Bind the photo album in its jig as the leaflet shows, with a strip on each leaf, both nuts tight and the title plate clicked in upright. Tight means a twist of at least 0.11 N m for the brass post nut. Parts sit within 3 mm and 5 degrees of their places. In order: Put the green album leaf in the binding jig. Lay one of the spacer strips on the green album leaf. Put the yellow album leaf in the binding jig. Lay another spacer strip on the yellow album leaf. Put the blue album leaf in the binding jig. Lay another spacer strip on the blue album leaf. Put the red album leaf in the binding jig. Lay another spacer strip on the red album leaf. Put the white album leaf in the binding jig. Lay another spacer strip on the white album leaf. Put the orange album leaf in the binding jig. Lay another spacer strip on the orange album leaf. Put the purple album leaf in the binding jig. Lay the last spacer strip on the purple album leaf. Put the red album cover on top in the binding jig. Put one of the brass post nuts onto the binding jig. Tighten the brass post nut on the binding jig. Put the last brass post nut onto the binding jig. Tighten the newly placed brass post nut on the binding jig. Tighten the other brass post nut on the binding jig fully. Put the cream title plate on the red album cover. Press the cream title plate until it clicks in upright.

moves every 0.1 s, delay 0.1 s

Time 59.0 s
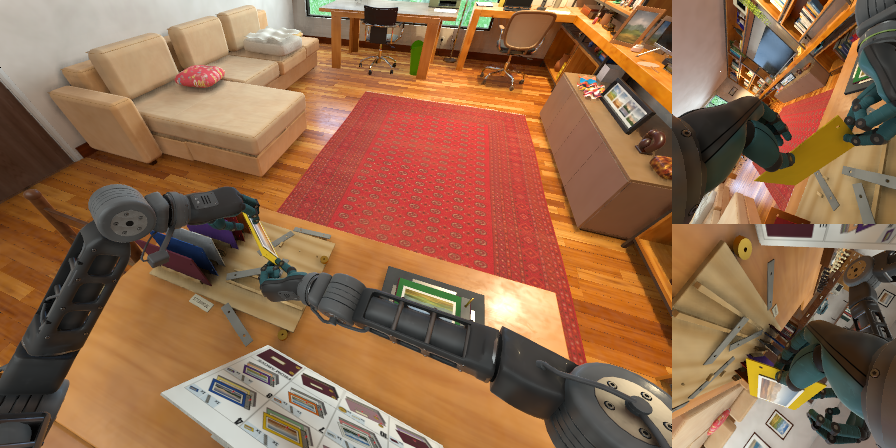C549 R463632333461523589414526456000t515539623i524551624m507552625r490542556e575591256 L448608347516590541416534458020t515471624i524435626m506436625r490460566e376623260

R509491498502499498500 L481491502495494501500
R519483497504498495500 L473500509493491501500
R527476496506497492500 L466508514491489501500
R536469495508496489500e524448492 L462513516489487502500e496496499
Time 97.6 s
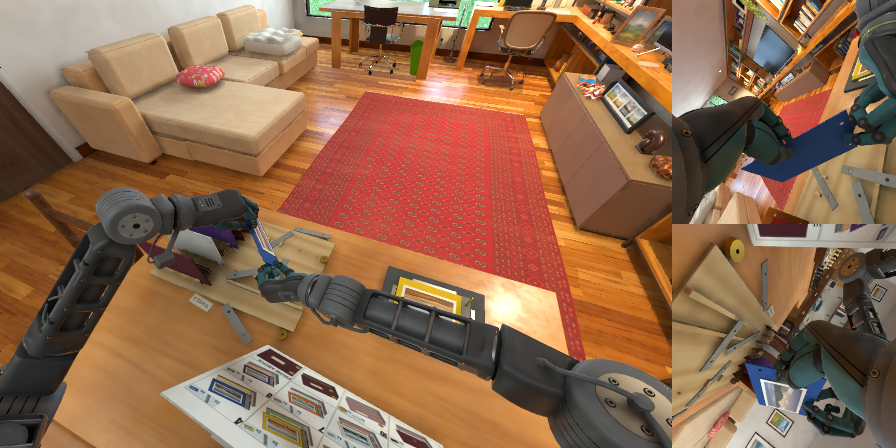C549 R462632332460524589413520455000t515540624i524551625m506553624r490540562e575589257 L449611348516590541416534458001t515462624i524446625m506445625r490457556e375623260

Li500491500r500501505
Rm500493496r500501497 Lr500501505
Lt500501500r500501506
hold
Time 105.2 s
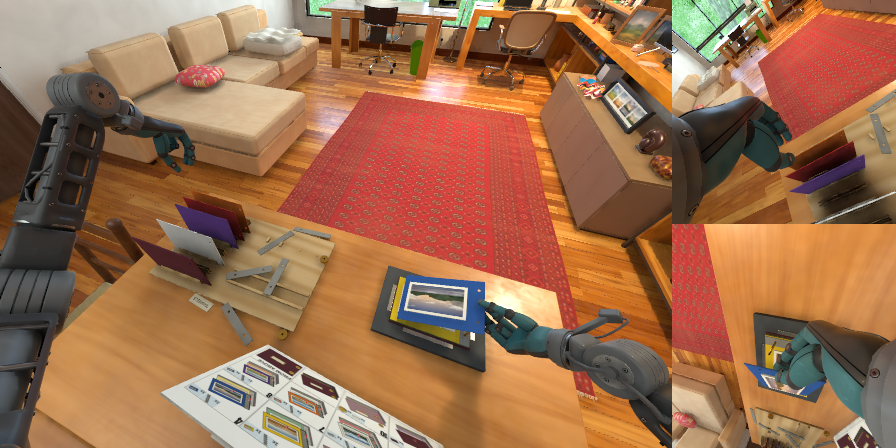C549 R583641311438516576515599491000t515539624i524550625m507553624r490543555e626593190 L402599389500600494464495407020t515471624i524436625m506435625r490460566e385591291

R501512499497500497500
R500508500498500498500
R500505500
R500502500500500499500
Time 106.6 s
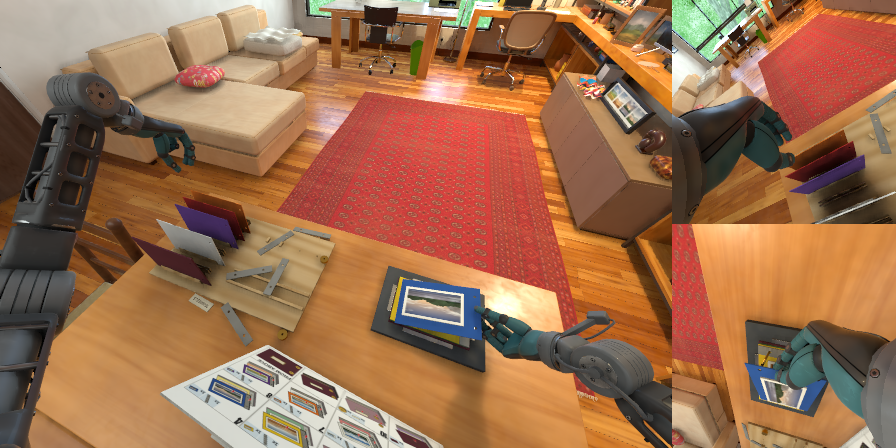C549 R583648311439523576519597486000t516539624i524550626m507552624r490543555e625594191 L402599389500600494464495407020t515471624i524436625m506435625r490460566e385591291

R500504500
R500505500
R500504500
R500504500
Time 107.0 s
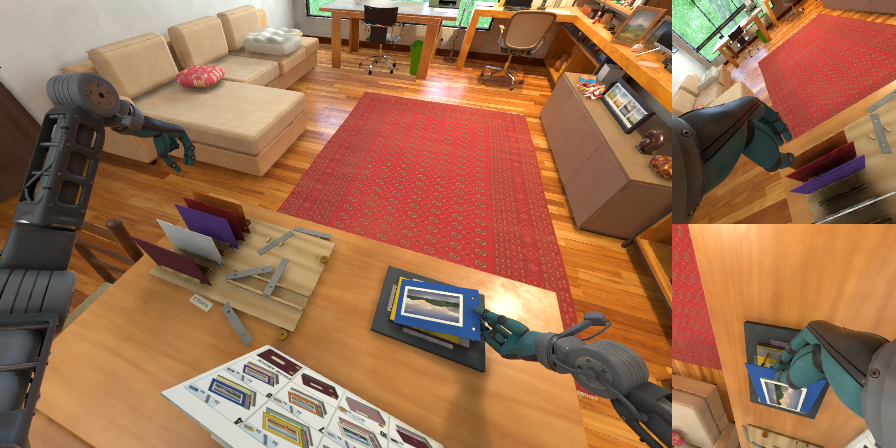C549 R583649311439523576519597486000t516539624i524551626m507552624r490543555e625595192 L402599389500600494464495407020t515471624i524436625m506435625r490460566e385591291

R500503500
hold
R500501500t503517494i497491496m498495497
hold
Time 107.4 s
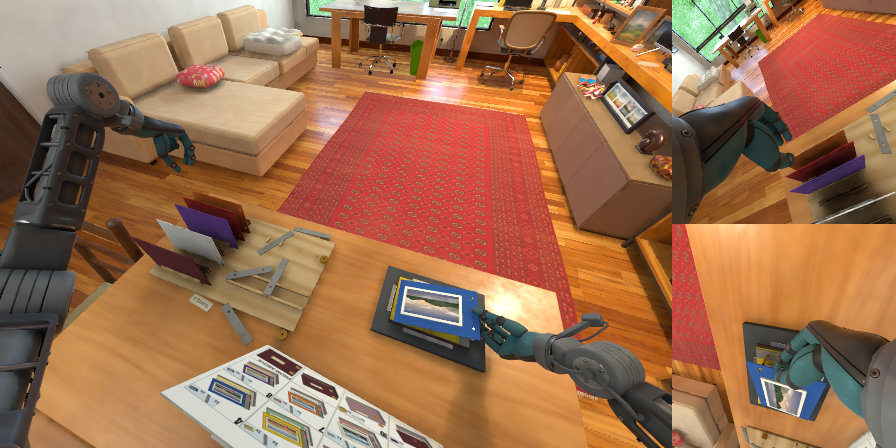C549 R583650311439523576519597486000t516539624i524551626m507551623r490543555e625595192 L402599389500600494464495407020t515471624i524436625m506435625r490460566e385591291

hold
Rt502517494m500496498
hold
hold
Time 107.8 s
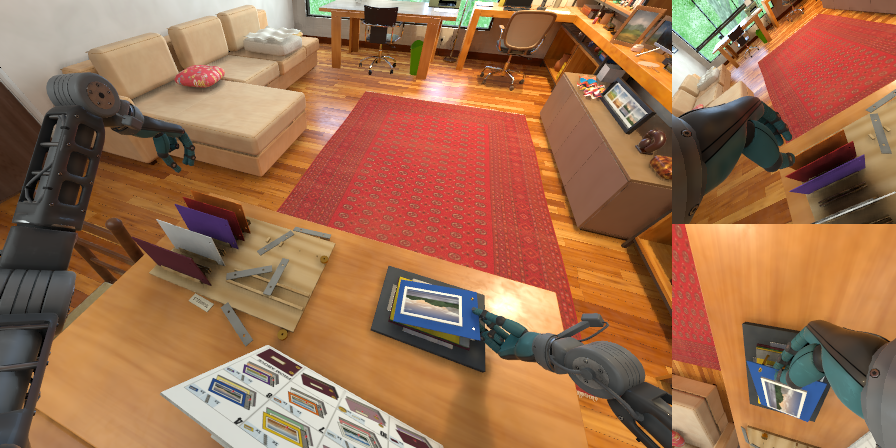C549 R583651311439523576519597486000t516539624i524551626m506551623r490543555e625595192 L402599389500600494464495407020t515471624i524436625m506435625r490460566e385591291

R499500500500501500500
hold
R499500500500501500500
R499500500499501500500
R499500500499501500500
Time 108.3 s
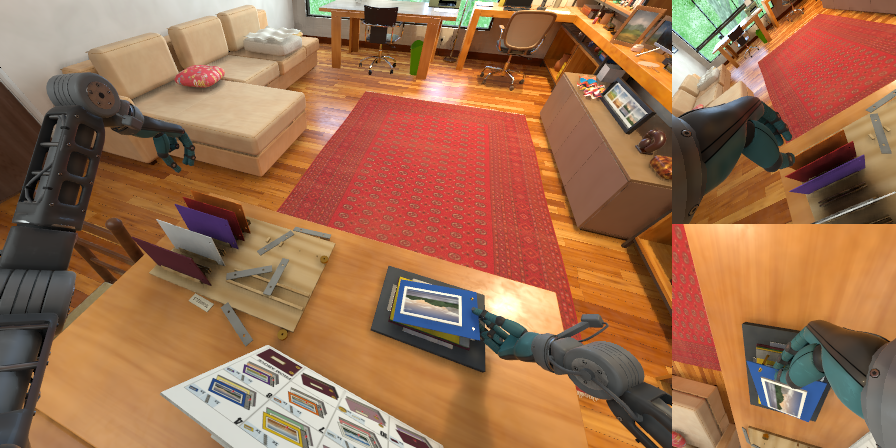C549 R583651311440523577519597486000t516539624i524552626m506551624r490543555e625595192 L402599389500600494464495407020t515471624i524436625m506435625r490460566e385591291

hold
R499500500500501500500
Rt501516494i497490496
R500500500501500499500
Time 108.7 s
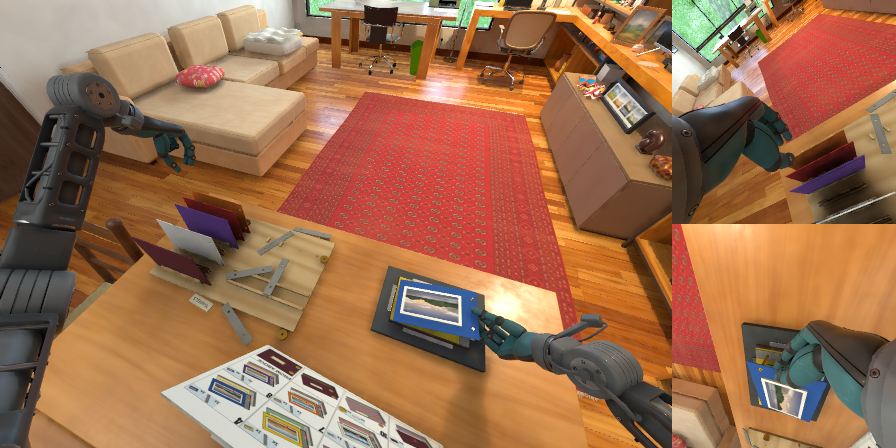C549 R583651311441523577518597485000t516540624i524551626m506552624r490543555e625595192 L402599389500600494464495407020t515471624i524436625m506435625r490460566e385591291

R500500500502500499500
R500500500503500499500
R500500500503500499500
R500501500503500499500
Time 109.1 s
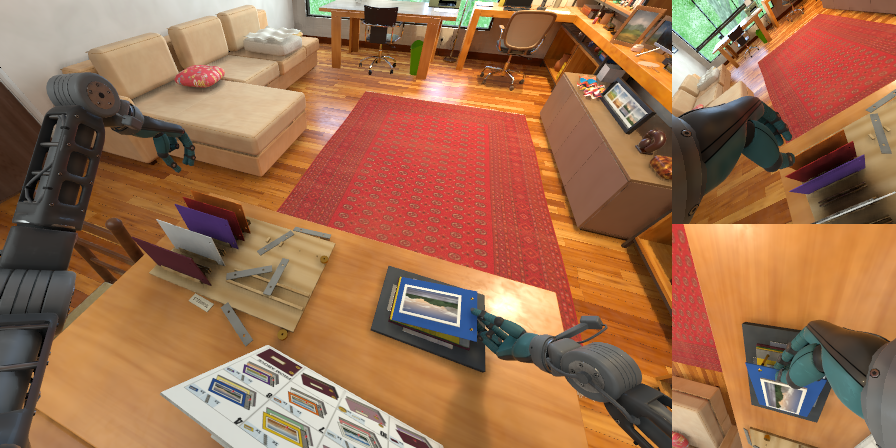C549 R583651311441522578520597487000t515540624i523551626m506553624r490543555e625595191 L402599389500600494464495407020t515471624i524436625m506435625r490460566e385591291

R500501500503500499500
R500501500503500499500
R500501500503500499500
R500500500503500499500
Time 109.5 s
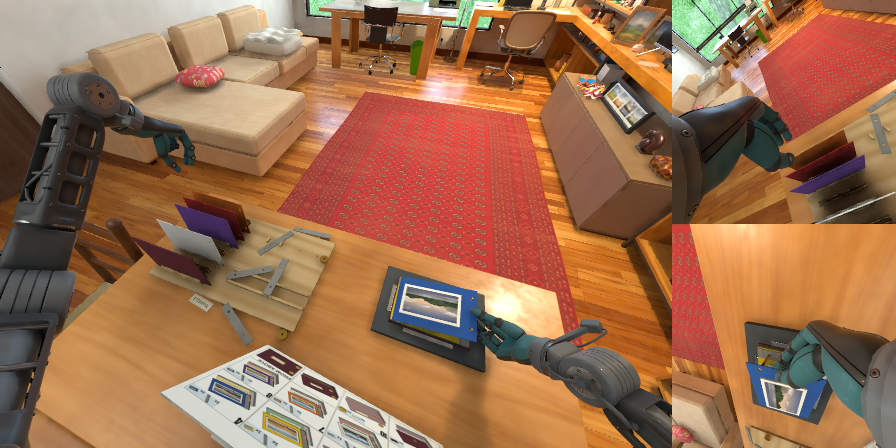C549 R583651311442520579521597491000t515540624i523552626m506552624r490543555e625596190 L402599389500600494464495407020t515471624i524436625m506435625r490460566e385591291

R500500500503500499500
R500501500504500499500
R500501500504500499500
R500501500503500499500
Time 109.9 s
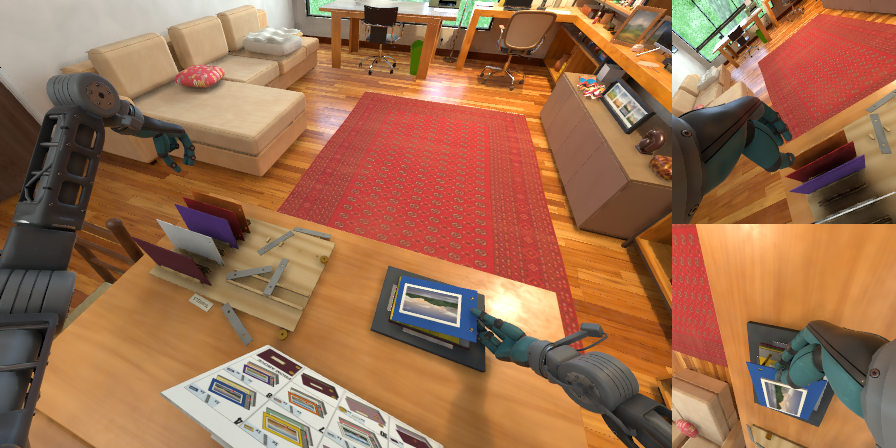C549 R583651311442517580523597496000t515540624i523552626m506552624r490543555e625596189 L402599389500600494464495407020t515471624i524436625m506435625r490460566e385591291

R500500500502500499500
hold
R500500500501500499500
R500501500502500499500
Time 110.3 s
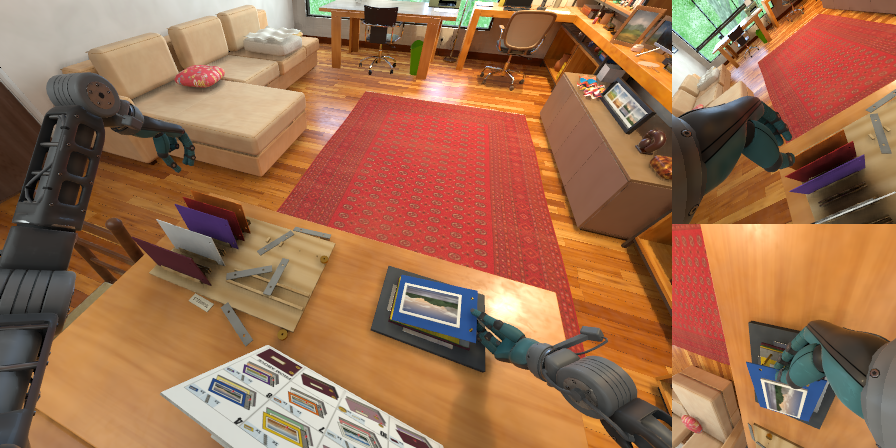C549 R583651311442515580524597499000t515540624i523552626m506552624r490543555e625596189 L402599389500600494464495407020t515471624i524436625m506435625r490460566e385591291

Rt501515495
hold
hold
R500500500500500499500
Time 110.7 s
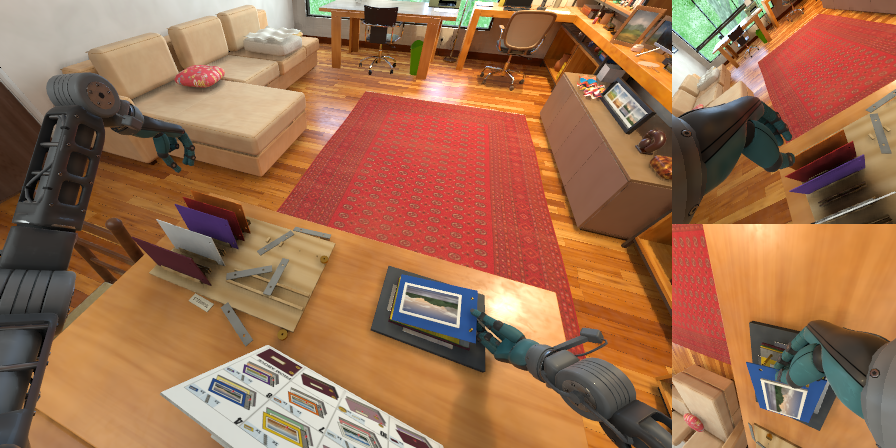C549 R583651311442514580524597501000t515540624i523552626m506552624r490543555e625596188 L402599389500600494464495407020t515471624i524436625m506435625r490460566e385591291

R500500500499500497500
R499501500498500494500
R499501501497500491500
R499501501496501490500
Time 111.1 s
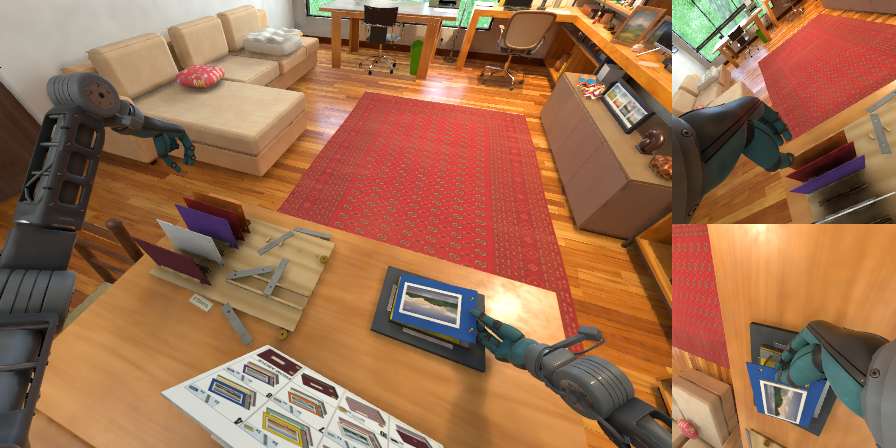C549 R583652311443519580530595499000t515540624i523552626m506552624r490543555e625596189 L402599389500600494464495407020t515471624i524436625m506435625r490460566e385591291

R499501500496501490500
R499502500497500493500
R499501501498500496500t500511496i498491497m500497499
R500501501499500498500t500504499i500497499m500499500
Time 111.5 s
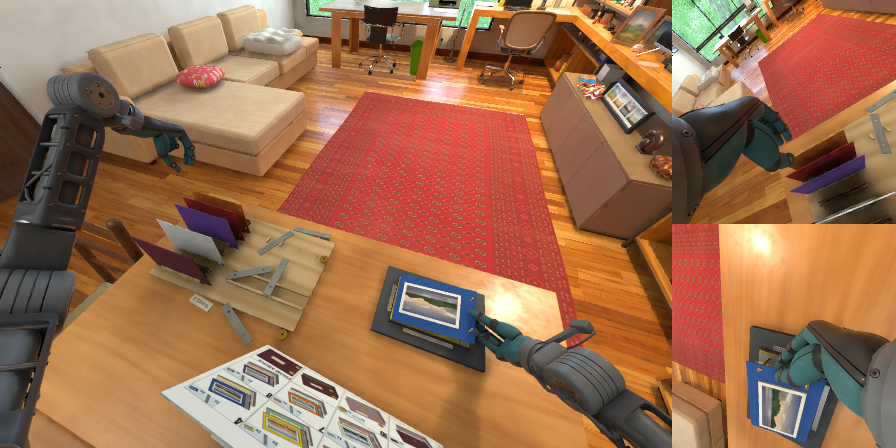C549 R583653311446529579541591494000t516540624i523553626m506552624r490543555e625596191 L402599389500600494464495407020t515471624i524436625m506435625r490460566e385591291

Rt500499500i500501500m500501500
R499500500t500496500i500503500m500503500
Rt500495500i499505500m500505500
Rt499493500i500510500m500507501r500498505
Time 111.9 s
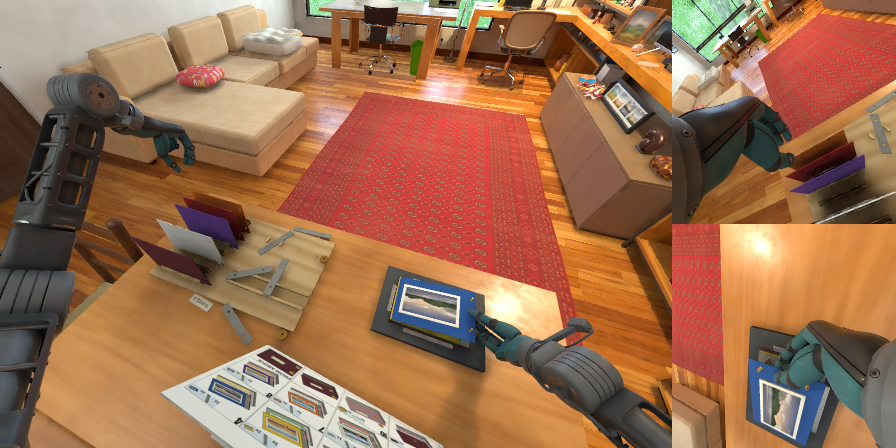C549 R583653311447530579542590494002t516538625i523556627m506554624r490543555e625596192 L402599389500600494464495407020t515471624i524436625m506435625r490460566e385591291

Rt499496500i500505499m500505501r500497506
Ri501501499r500497507
R501500500r500500506
R502500499
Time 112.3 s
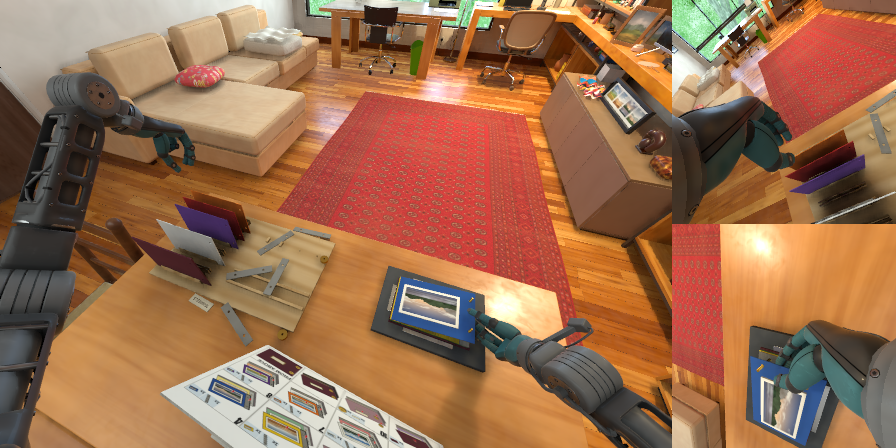C549 R583653311447530579542590494013t515533625i524562626m506560625r490539562e625596192 L402599389500600494464495407020t515471624i524436625m506435625r490460566e385591291

R505500498r500501503
R508500497
R512499496500500499500t500501500
R513495495499500498500
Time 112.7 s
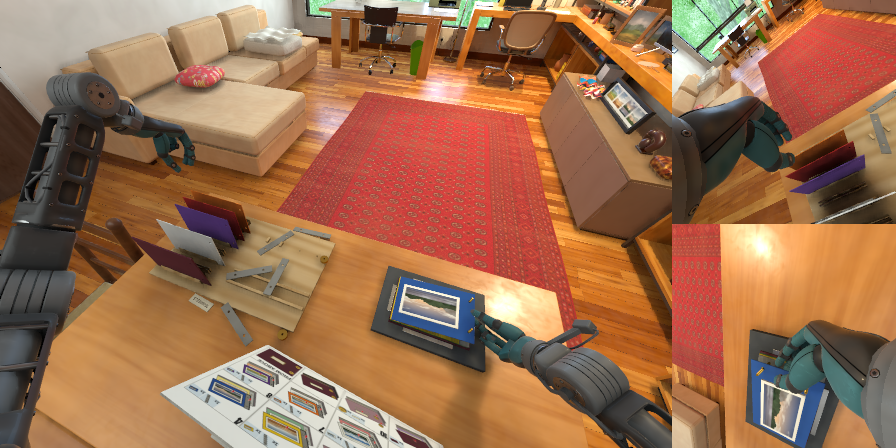C549 R585653310447531579542590494012t515533624i524561626m506560625r490541566e625596191 L402599389500600494464495407020t515471624i524436625m506435625r490460566e385591291

R513489495498500495500
R511479496497500491500
R508471498496500488500
R504467500495500486500e502486508
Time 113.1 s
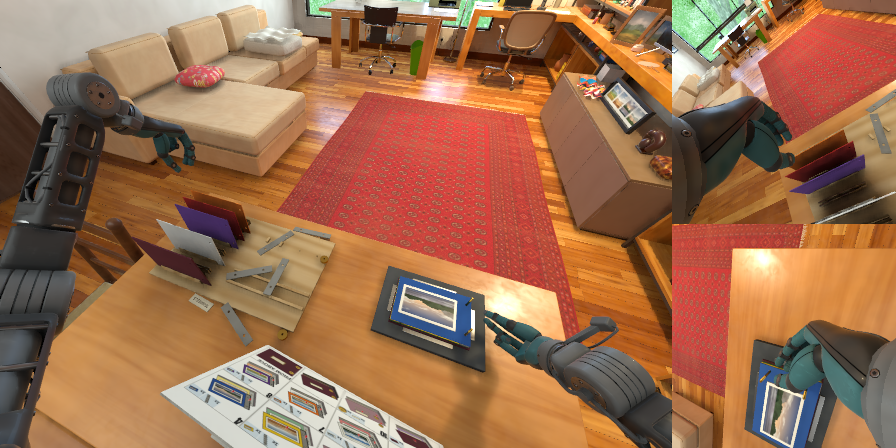C549 R590647308450538578551586491011t515534624i524561626m506560625r490541566e626593188 L402599389500600494464495407020t515471624i524436625m506435625r490460566e385591291

R501469500494500486500
R500477501495500488500
R499486500497500492500
R499493500
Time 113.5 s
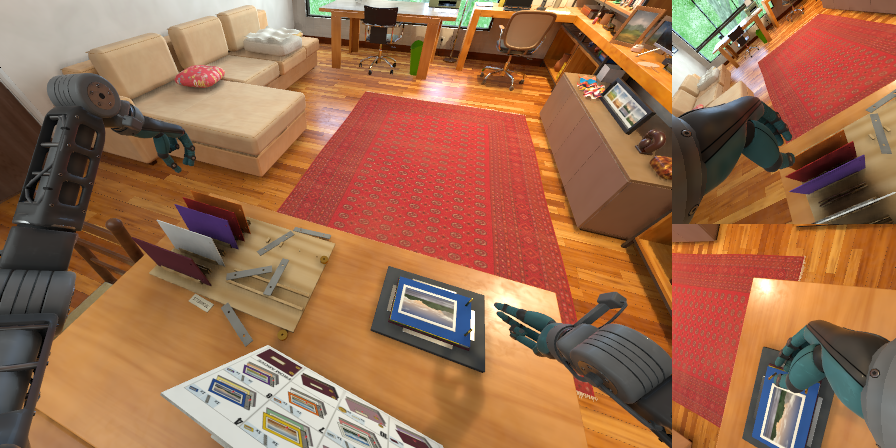C549 R592637308458552575566574485011t515534624i524560626m506560625r490541566e627588192 L402599389500600494464495407020t515471624i524436625m506435625r490460566e385591291

hold
hold
hold
B500500504
B500500517
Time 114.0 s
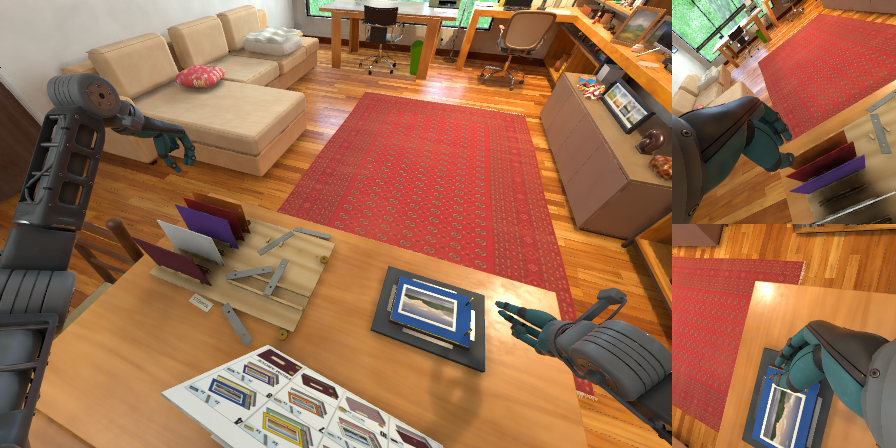C549 R591635308459553574567573485011t515534624i524560626m506560625r490541566e627588193 L402599389500600494464495407020t515471624i524436625m506435625r490460566e385591291

B500500535
B500500551
B500500562
B500500566
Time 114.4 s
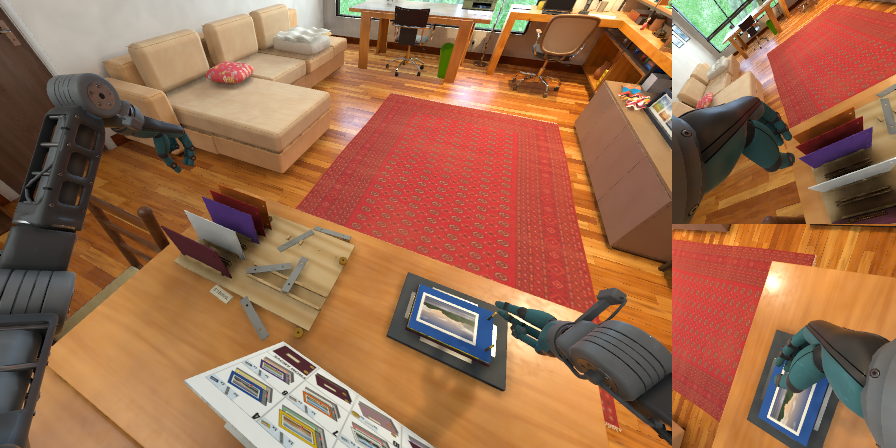C548 R590633308458553574567573486011t515534624i524560626m506560625r490541566e626585190 L399596387500600494465495406020t515471624i524436625m506435625r490460566e386589291

B500500564
B500500556
B500500543
B500500525
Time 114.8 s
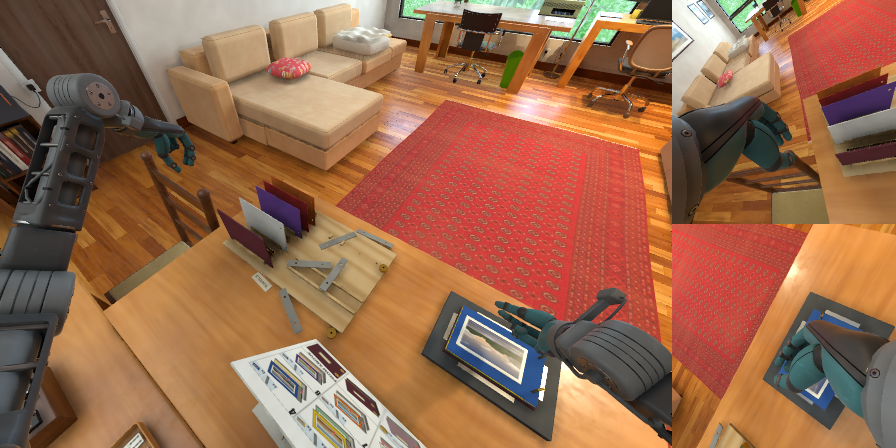C549 R590637308458553574567573486011t515534624i524560626m506560625r490541566e627589191 L400600386500600494465495406020t515471624i524436625m506435625r490460566e386593289

hold
hold
hold
hold
